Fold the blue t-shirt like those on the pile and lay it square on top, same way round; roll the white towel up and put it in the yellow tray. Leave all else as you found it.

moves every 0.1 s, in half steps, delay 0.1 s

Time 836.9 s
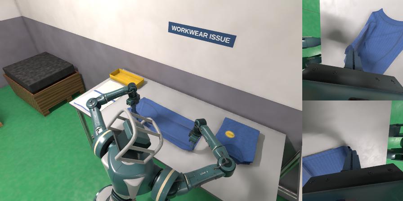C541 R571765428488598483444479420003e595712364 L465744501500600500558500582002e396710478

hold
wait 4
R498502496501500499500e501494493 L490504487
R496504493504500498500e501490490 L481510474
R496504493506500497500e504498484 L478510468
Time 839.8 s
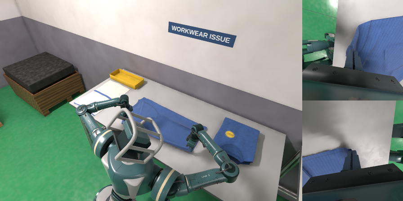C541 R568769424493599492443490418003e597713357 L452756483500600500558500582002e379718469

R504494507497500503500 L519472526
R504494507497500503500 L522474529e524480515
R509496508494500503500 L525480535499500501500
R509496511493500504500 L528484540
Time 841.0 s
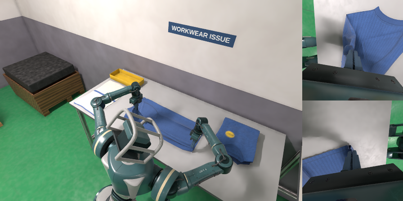C541 R573767431482595476445470422003e593714370 L471749509497600496557506582002e405711482

R510508513490500507500 L531522543499500501500
R510510513489500506500 L529522542497500503500
R509510511492500506500 L525526535e541500509
R504508510494500503500 L519528529e528500505
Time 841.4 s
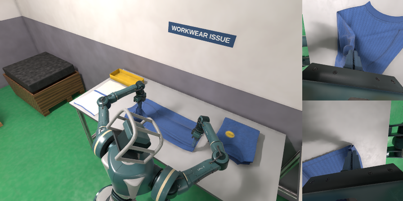C541 R575769434478593469447462424003e591715374 L477753517495600493557508582002e413711484

R504510507494500503500 L518528525500502500500
R506512508494500503500 L518530525499502501500
R507512510494500503500 L518530525499500501500
R506510508494500503500 L518530525499500501500
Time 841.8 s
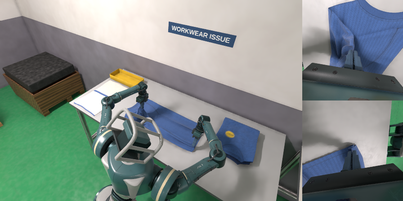C541 R576771436475591466448458426003e590717378 L480760523495600493558509581002e420713485

R506510508496500504500 L518530525499500501500
R506510508494500506500 L518530525499500501500
R504510507494498503500 L513528521
R503510506496498502500 L510524515
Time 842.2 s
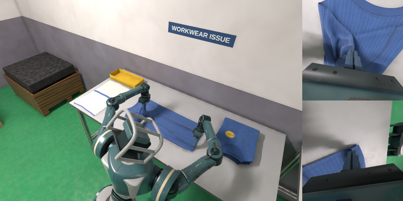C541 R578773438472588462449453428003e587719383 L484766529494599491558511581002e428715486

R503510503496500502500 L510524513
R503510503497500503500 L510524513
R502508504497500503500 L509524514
R502508504496500502500 L507522513
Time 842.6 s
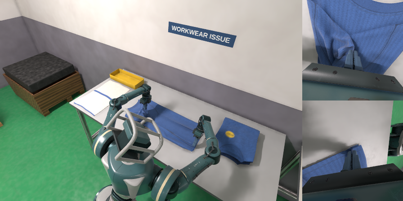C541 R578776438471587459451450429003e586721386 L486772531494599491558511581002e433718486

R503510503494500503500 L509522514
R503510503 L509522511
L504514507
hold
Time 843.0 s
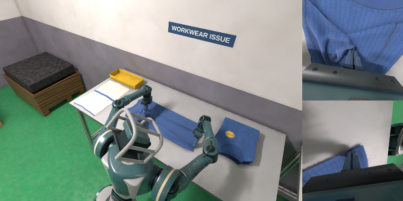C541 R578777439469585457451447430003e584723388 L488777534494599491558511581002e438720486

R500500500 L500500500
hold
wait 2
R503498503 L504496507501500499500
R504498507 L507494513506500497500
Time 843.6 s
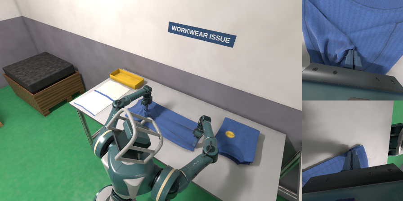C541 R579777439470585457451447430003e583723389 L488777534494599492558510581002e438721486

R506498508 L509492514506500497500
R506498508 L509494514506500497500
R507500507 L509498514504500496500
R504502507 L509502514506500494500
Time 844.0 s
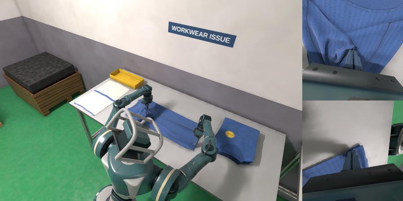C541 R580777441469585457451447430003e582723391 L490775537496600495558506581002e440720485

R504504507 L507506513507500496500
R506504506 L506506511506500497500
R504502504 L504502510
L502500504
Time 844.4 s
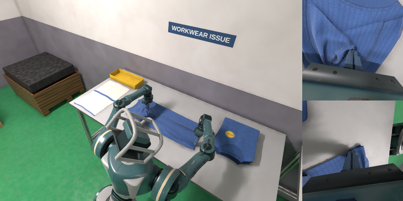C541 R581777442469585457451447430003e580724393 L492776540500600499558501581002e441721485

hold
hold
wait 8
R500498500500500500523 L500500500500500500524
R500496500
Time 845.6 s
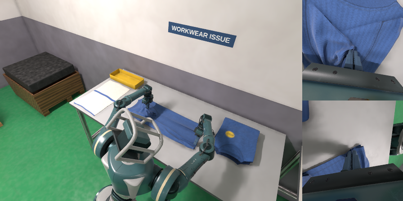C541 R581777443469585457451447430003e580724393 L492776540500600500558500581002e441721485

R503490506501500499500 L501492501
R507484510503500497500 L501486501
R509480511504500496500 L503482503
R507480510506500497500 L503482503
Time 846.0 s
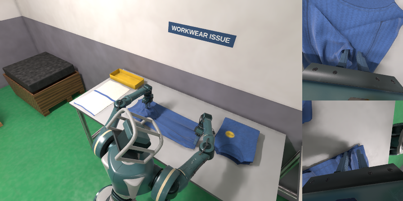C541 R582775444471586458450449430026e579722394 L492774541500600500558500581026e442720485

R507482513506500497500 L503482503
R509480511507500496500 L500480503
R507468513511500491500 L487470507503500497500
R507456510518500487500 L478456512506500497500
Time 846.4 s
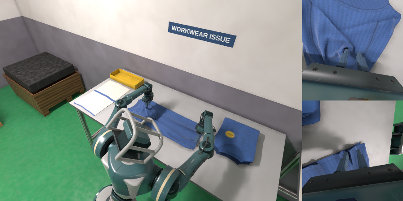C541 R583771446473588462449453428026e579720394 L492771541500600499558501581026e443718485

R506450511522500485500 L472450515506500497500
R507450510522500485500e520456461 L472450515506500497500
R509450511522500485500 L472452515504500496500
R507452510522500485500 L473454513504500496500
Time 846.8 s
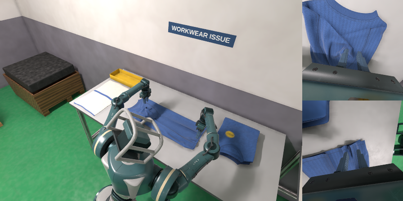C541 R585761448483596476445470422026e584711387 L487760544502600504558496581026e437714485

R504472507 L483472509
R500490503503502497500
hold
R500500500
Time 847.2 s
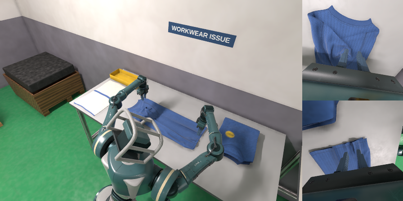C541 R586754450490598486443482420026e585707383 L483754546504600506558493581026e434711485

hold
R500502500
R500504500
hold
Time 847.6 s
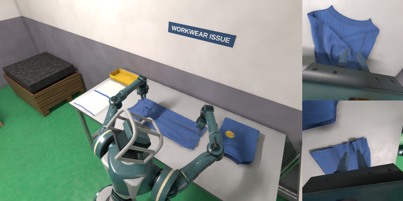C541 R586754450490598486443482420026e585707383 L483754546504600506558493581026e434711485

hold
R501500501
hold
hold
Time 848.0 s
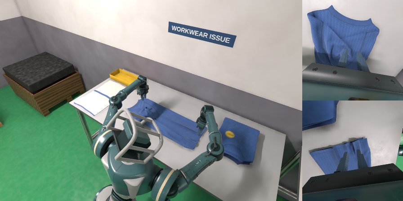C541 R586755450490598486443482420026e585707383 L483754546504600506558493581026e434711485

B501501501
B502504502
B504508504
B506513507
B508517510
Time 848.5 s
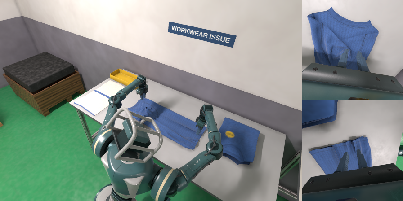C541 R584755453490598486444482419026e583707388 L480754549504600506557493582026e431711488

B509520512
B511523514
B513527516
B514530517
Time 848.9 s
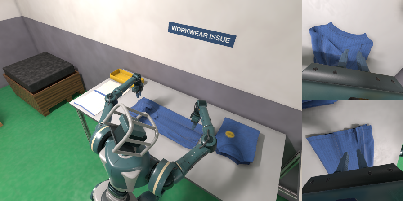C541 R577755465490598485447482417026e579707398 L470754556504600506554493584026e424711493

B515533519
B516535520
B517536521
B517537522
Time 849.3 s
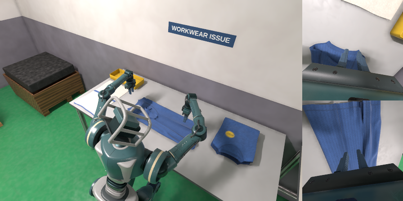C541 R563755484491598485451482414026e569707417 L451754570504600506550493587026e408711504

B517538522
B518538522
B518538522
B517537522
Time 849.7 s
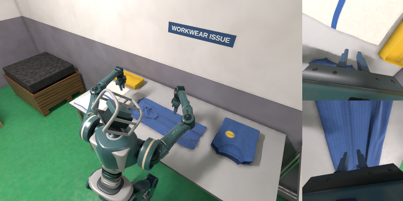C541 R546755506492598484457482411026e556707440 L428754584503600506544493590026e390711516

B516536521
B516534520
B515532519
B514529517
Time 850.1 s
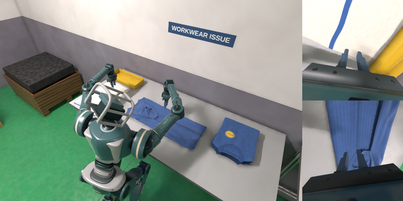C541 R528755526493598484463482409026e542707461 L405754596503600506538493592026e371711525

B512526515
B511523514
B509520512
B507516509
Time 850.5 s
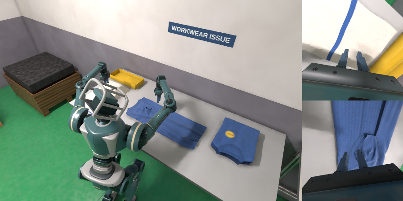C541 R513755540494598483468482407026e531707475 L388754604503600506533493594026e357711532

B506512507
B504507505
B502503502
hold
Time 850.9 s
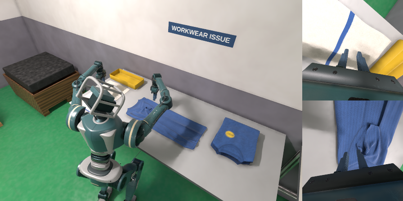C541 R506755547494598483470482406026e525707482 L379754608502600506531493595026e351711535

hold
hold
hold
R489498509503486500504 L522500471500488500504
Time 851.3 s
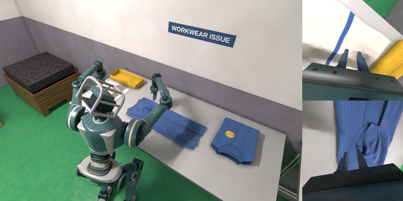C541 R506755547494598483470482406026e525707482 L379754608502600507531493595026e351711535

R476498516507472501508 L543498441497476500508
R469498520508468500500 L548496430497472500500
R472498520508468500504 L548498430497470500504
R471498522508468500500 L549498431496470499500
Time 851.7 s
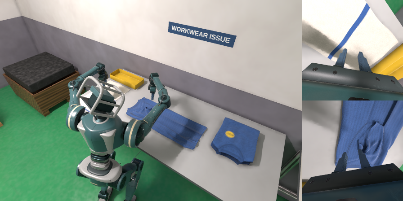C541 R501754550497599487488486402038e523707484 L388754596501600506515494599038e344711533

R472496520508468500504 L551498430496470499504
R472496520508468500500 L551498430496470499500
R472496520508468500504 L549498431496472499504
R471498522508468500500 L549498431494472500500
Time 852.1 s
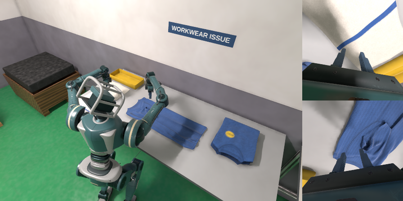C541 R495753555499600492513492401046e519707487 L398753580501600503492497600046e340710531

R471498522510468501504 L551498430494472500504
R471498522510468501500 L551498430497472500500
R472498520508468500500 L551498432497470500500e513486501
R481506520504472498500 L552506439496470499500
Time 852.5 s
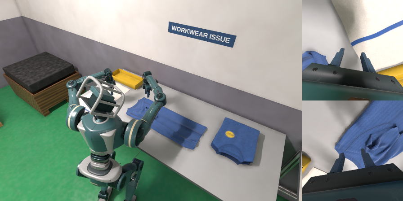C541 R489753559500600499537499407050e515707489 L409753565500600501471499596050e342709532

R489516520499476499500 L554516444497472497500
R492522520499478499500 L557522446497474497500
R492522520499478499500 L557522446497474497500
R492522520499478499500 L557522446497474497500
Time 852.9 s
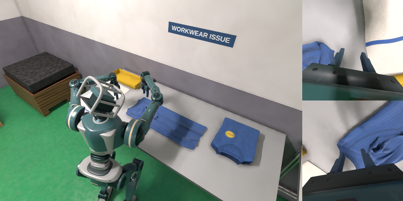C541 R486757564501600498556498417050e508709494 L423757551501600499450502586050e349708534

R492522520498478496500 L555520448497474497500
R492522520498478496500 L555520448497474497500
R492520520499476499500 L557522446497472497500
R492520520499476499500 L557522446497472497500
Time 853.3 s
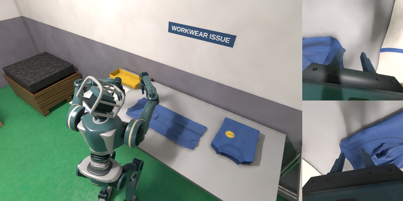C541 R484761568503600497567496426050e502712497 L434761541503600497435504576050e355709535

R493520521500478497500 L557520446497474497500e550496503
R492520523498478496500 L555520448497474497500
R492520520498480496500 L553518451497476497500
R495514511499486499500 L532512470499484499500
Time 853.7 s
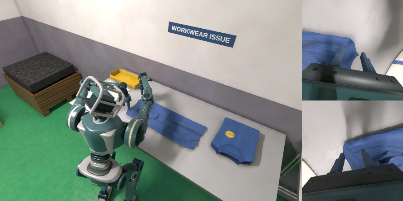C541 R482766573506600496580493441050e489716501 L447766528505600496420507560050e369709536

hold
hold
hold
L500500500
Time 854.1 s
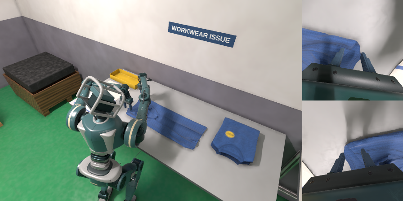C541 R482767573506600495582493443050e487717501 L448767526506600496418507558050e370709536

hold
R500498500 L501500499
R501496499
hold
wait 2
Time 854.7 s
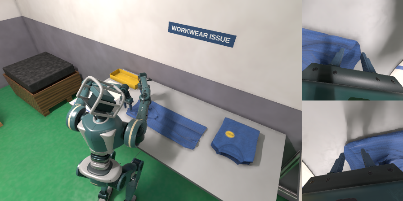C541 R482766573506600496581493442050e487716501 L449767526506600496419507558050e370709536

R497514503501500499500 L499514499
R494530503506500497500 L497530497
R497536503506500497500 L494536497
R499534501506500497500 L494536497
